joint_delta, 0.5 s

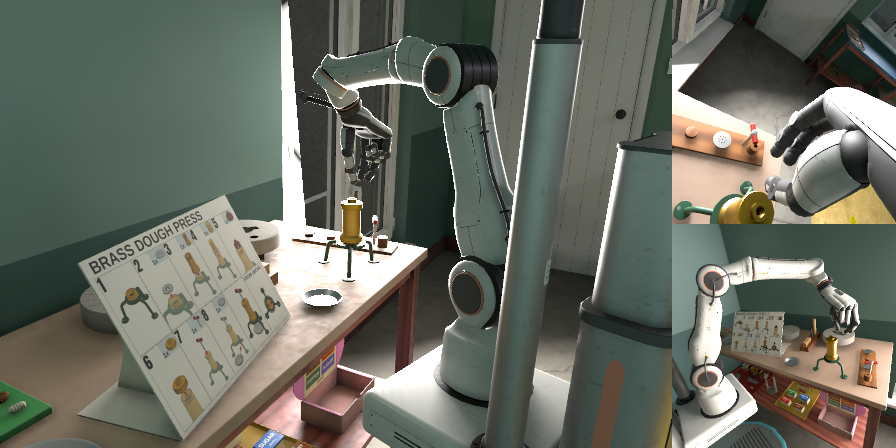R joints 15 14 84 -61 85 53, 609 -271 246, -1 0 -100, 9 -100 0, 25, tips 22 43 176, 34 89 178, 9 90 177, -14 57 93, -30 56 84. Torso joints 360. Base. Camera -324 776 548, 66 -68 -30, -71 -70 2

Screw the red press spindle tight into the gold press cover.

R564464557647284326503t500498501i500502501m500501501r499500501l500500501 B500500500
